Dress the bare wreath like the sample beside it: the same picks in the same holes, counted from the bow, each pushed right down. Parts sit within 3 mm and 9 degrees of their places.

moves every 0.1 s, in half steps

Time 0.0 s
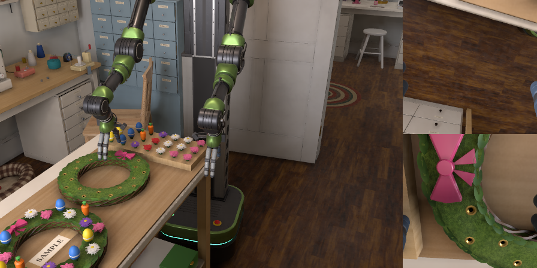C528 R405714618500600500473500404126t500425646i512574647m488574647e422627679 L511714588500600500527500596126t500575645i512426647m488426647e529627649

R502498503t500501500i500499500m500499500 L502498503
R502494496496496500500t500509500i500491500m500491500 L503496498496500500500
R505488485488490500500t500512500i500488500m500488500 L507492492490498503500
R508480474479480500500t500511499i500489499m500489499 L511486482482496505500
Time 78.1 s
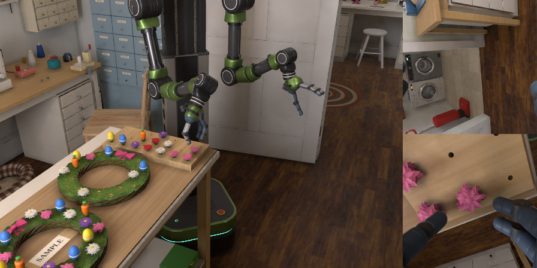C528 R492707626500600500569500572048t500467645i512532647m488532647e451679702 L622688673560556443459583539126t500575645i512426647m488426647e540682751

R496574502t500505500i500495500m500495500
R496552502t500505500i500495500m500495500
R498528502t500505500i500495500m500495500
Rt500505500i500495500m500495500
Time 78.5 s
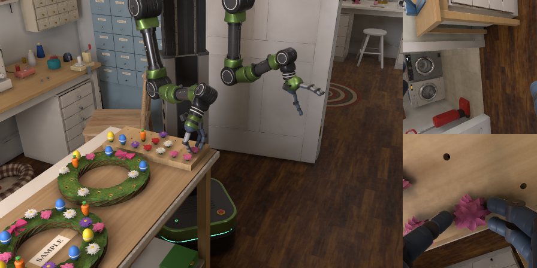C528 R491718626500600500569500572035t500474646i512525647m488526647e449680704 L622688673560556443459583539126t500575645i512426647m488426647e540682751

Rt500505500i500495500m500495500
R498494502t500502500i500494500m500495500
R498488502t500503499i500498499m500498499
R498474502t500508497i500495498m500495498
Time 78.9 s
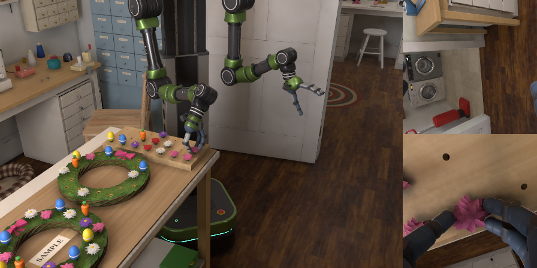C528 R491718626500600500569500572030t500475646i512523647m488523647e449680704 L622688673560556443459583539126t500575645i512426647m488426647e540682751

R500462502t500513495i500492497m500492497
R500452502t500514495i500490497m500490497
R498446500t500512496i500489497
R488436490
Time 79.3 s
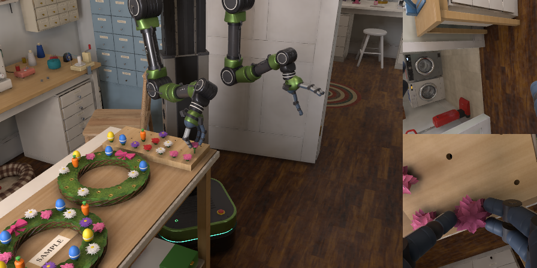C528 R491712626500600500569500572028t500478645i512523647m488523646e450680703 L622688673560556443459583539126t500575645i512426647m488426647e540682751

R475430475
R452430452500502500500
R431436433
R413446415500504500500
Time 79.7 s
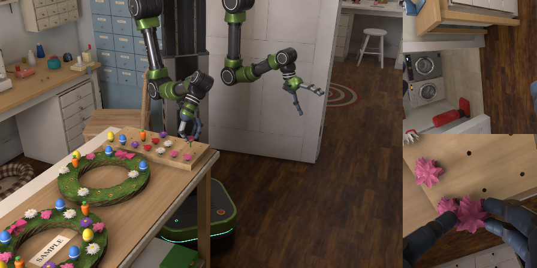C528 R487703622500600500570500572028t500478645i512523647m488523646e451678698 L622688674560556443459583539126t500575645i512426647m488426647e540682751

R404460406
R400472400
R398484398498502500500
R396492398498504500500
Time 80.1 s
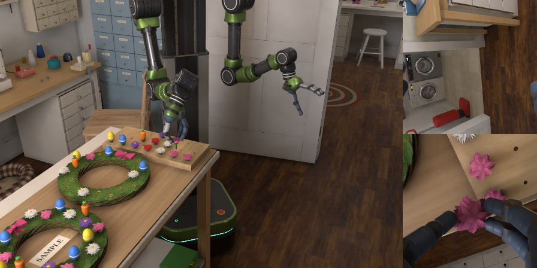C528 R473697608500600501571499571028t500478645i512523647m488523646e450676689 L622688673560556443459583539126t500575645i512426647m488426647e540682751

R396496398
R396498398498504502500
R396498398
R398498398498504502500
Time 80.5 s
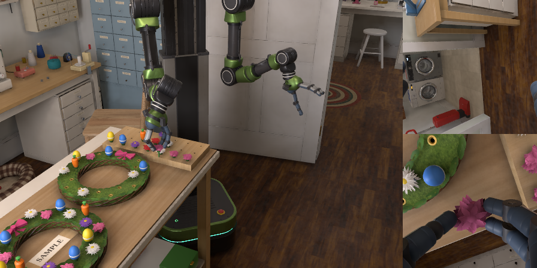C528 R455696590500600501572500569028t500478645i512523647m488523646e447673679 L622688673560556443459583539126t500575645i512426647m488426647e540682751

R398498398
R398498398498504500500
R396500398
R398506398498504500500
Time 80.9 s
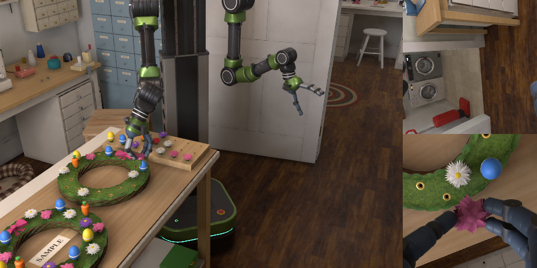C528 R439696574500600501573500568028t500478645i512523647m488523646e443667667 L622688673560556443459583539126t500575645i512426647m488426647e540682752

R398514400
R402526402498504500500
R408536408
R423542425
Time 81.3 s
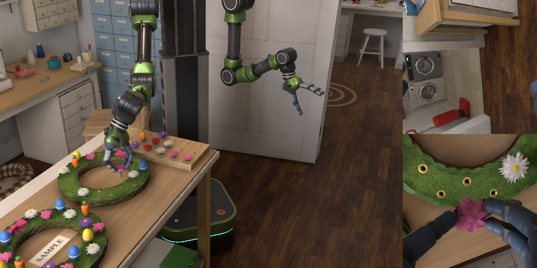C528 R426699560500600501574499567028t500478645i512523647m488523646e437658655 L622688673560556443459583539126t500575645i512426647m488426647e540682752

R442542444498502500500
R465530467
hold
hold
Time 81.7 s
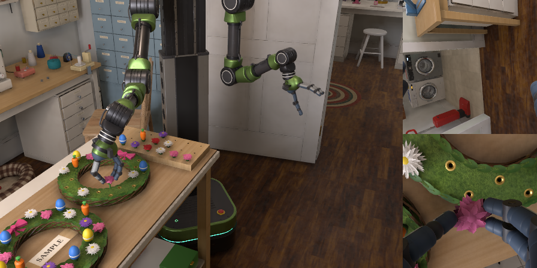C528 R417705551500600501575499566028t500478645i512523647m488523646e434652649 L621688673560556443459583539126t500575645i512426647m488426647e540682752

hold
hold
hold
hold
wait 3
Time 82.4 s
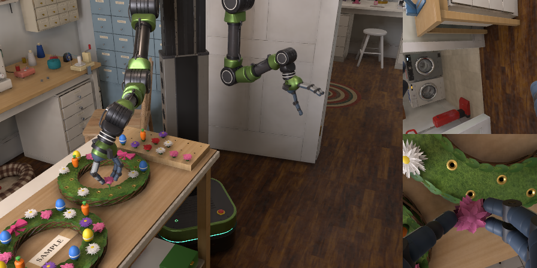C528 R416706551500600500575500566028t500478645i512523647m488523646e434652649 L622688673560556443459583539126t500575645i512426647m488426647e540682752

R502516502
R502536504
R502552504
R502558504
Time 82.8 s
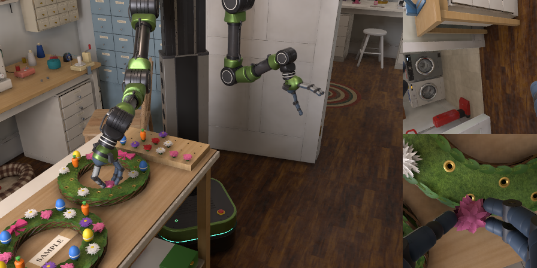C528 R416711551500600500575500566028t500478645i512523647m488523646e434652649 L622688673560556443459583539126t500575645i512426647m488426647e540682752

R500552502500500502500
R500544502
R500528502t500511497i500489496m500489497
hold
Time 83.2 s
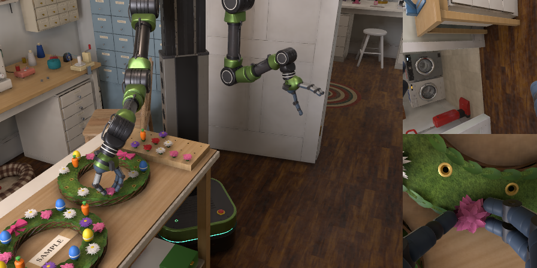C528 R416718551499600500575500566028t500478645i512522646m488522646e434651648 L622688673560556443459583539126t500575645i512426647m488426647e540682752

hold
hold
hold
hold
R500498502t500506499i500495499m500495499
